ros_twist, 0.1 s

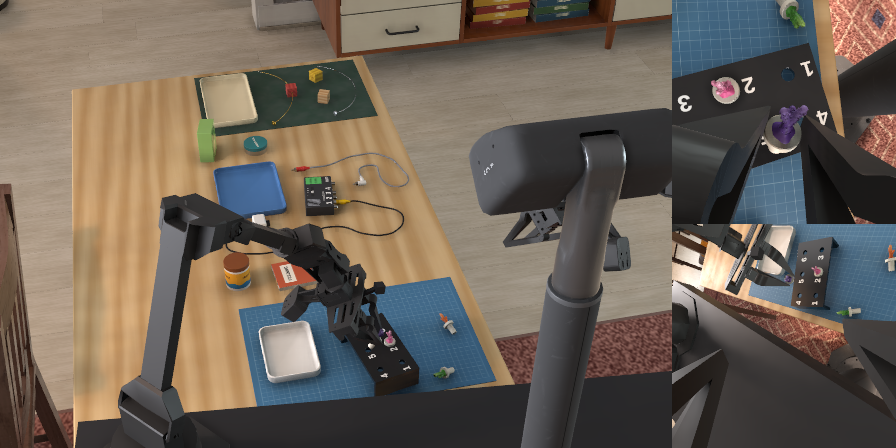R 253 -98 1071, 18 67 -72, 59 -66 -47, 66. L 313 117 832, -10 -47 -88, -98 22 -1, 18. Camera -881 284 2050, 78 -7 -63, -10 -100 -1

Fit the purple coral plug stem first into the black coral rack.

right_twist: {linear: {x: 0.000, y: 0.000, z: 0.000}, angular: {x: 0.00, y: 0.00, z: 0.00}}
right_gripper: {position: 0.066}
left_twist: {linear: {x: -0.060, y: -0.012, z: -0.027}, angular: {x: -0.25, y: 0.08, z: 0.06}}
left_gripper: {position: 0.008}
